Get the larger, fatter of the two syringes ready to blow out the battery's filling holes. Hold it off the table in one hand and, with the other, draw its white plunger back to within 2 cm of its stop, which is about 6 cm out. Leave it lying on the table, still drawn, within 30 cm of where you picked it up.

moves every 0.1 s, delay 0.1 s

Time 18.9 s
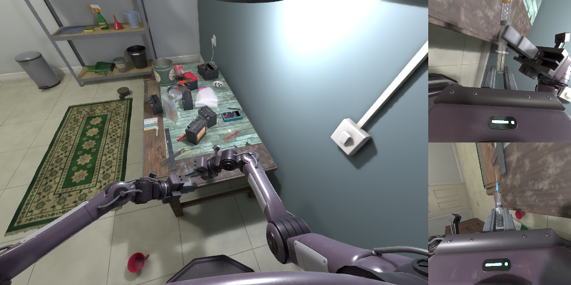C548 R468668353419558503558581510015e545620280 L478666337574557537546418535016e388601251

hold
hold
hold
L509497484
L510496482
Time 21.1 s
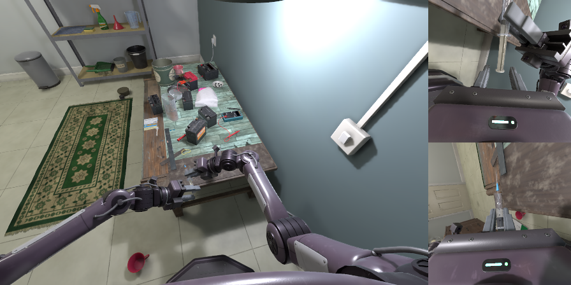C548 R467668353419558503558581510015e546620280 L480666332574557537545418535042e387601248

R501499500500500499500 L499495494
R504500503501500497500 L497493488
R509501507502500495500 L495490482
R515502514505500491500 L495488480
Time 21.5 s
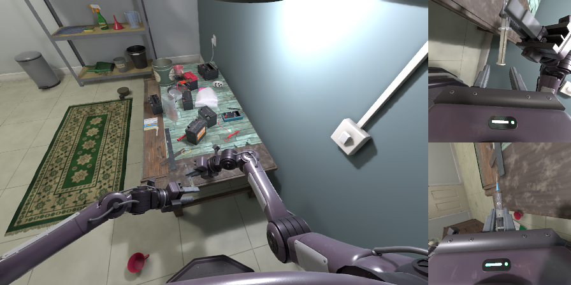C548 R469669354420560503560579511015e546620281 L479663328574557537545418535042e385599246

R520504520507499488500e505494511 L496489481
R524505523507499486500 L497492486
R525505523507500485500 L498495492
R525504524508500485500 L499498496
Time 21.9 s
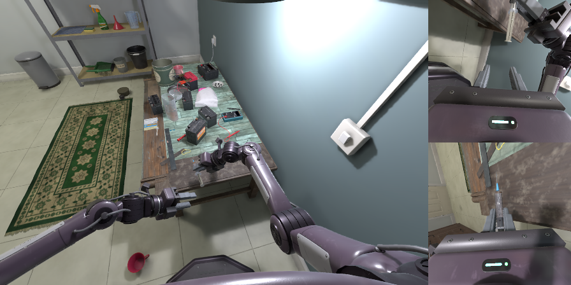C548 R479671365435576511576562519015e550617286 L477659320573557537545418535042e381594240

R524504524508500485500
R525504523508500485500 L501499499
R525504523508499485500
R525504523508499485500
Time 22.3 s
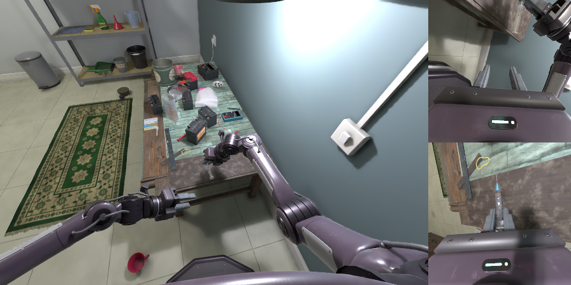C548 R489674376454586520587540527015e554614291 L477659320574557537545418535042e380594240

R525503524508500485500e506493509
R524504524508500486500
R524507523508500486500
R523511523508500486500
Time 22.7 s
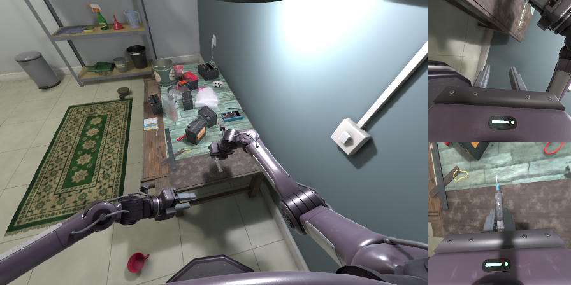C548 R499676386471591530593519530015e556611295 L477659320574557537545418535042e380594240

R519516520507500486500
R513518515505500491500
R506518508503500496500
R502514503
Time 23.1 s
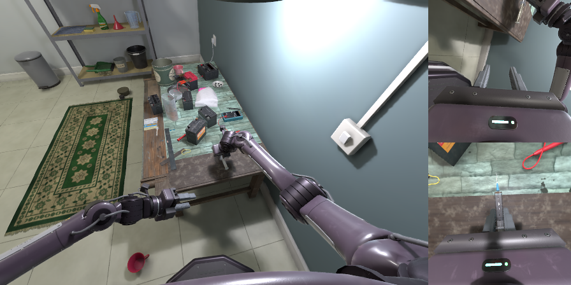C548 R506684394487592538595500532015e555606300 L477659320574557537545418535042e380593240

R500508501501500500529
R500503500
R500501499
hold
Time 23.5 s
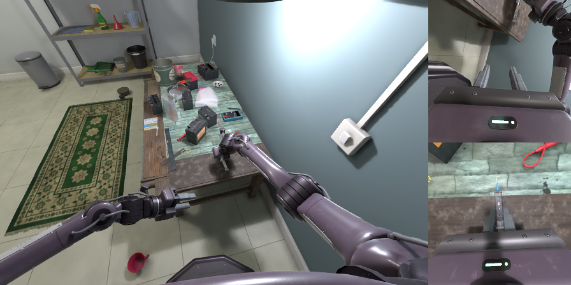C548 R506687395487591539595500532015e553606301 L477659320574557537545418535042e380593240

hold
hold
hold
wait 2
R501494498
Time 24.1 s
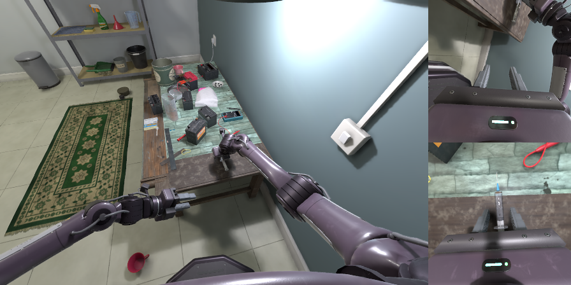C548 R506687395487591539595500532044e553606301 L477659320574557537545418535042e380593240

R501486497
R501474496
R502465495
R503461494e508504495
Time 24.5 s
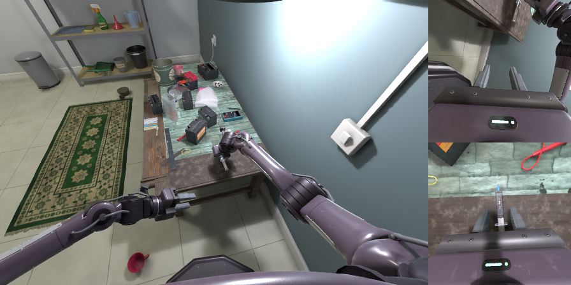C548 R506679394487591539595500531044e559607299 L477659320574557537545418535042e380593240

R502462494e503503496
R501472496e500501499
R501482498
R500492498
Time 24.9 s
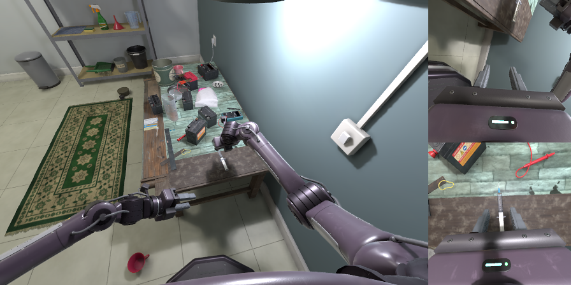C548 R507665392487591539595500532044e560609297 L477659320574557537545418535042e380594240

hold
hold
hold
R501499499
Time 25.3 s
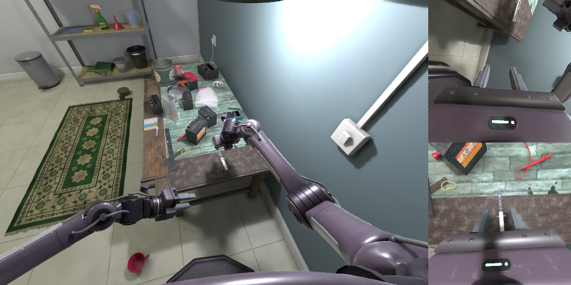C548 R507664392487591539595500531044e560609297 L477659320574557537545418535042e380594240

hold
hold
hold
hold
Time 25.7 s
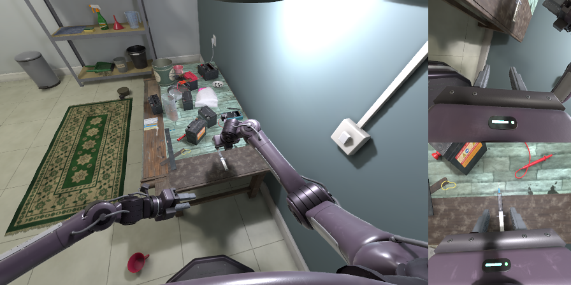C548 R507664392487591539595500532044e560609297 L477659320574557537545418535042e380594240

hold
hold
hold
hold
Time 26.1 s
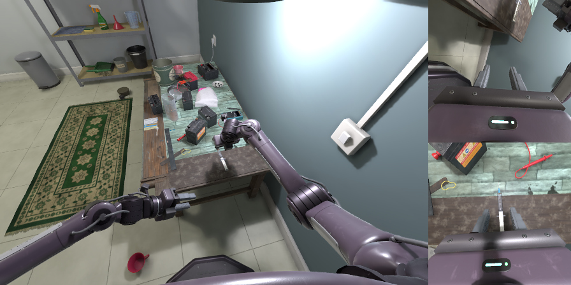C548 R507664392487591539595500532044e560609297 L477659320574557537545418535042e380594240

done
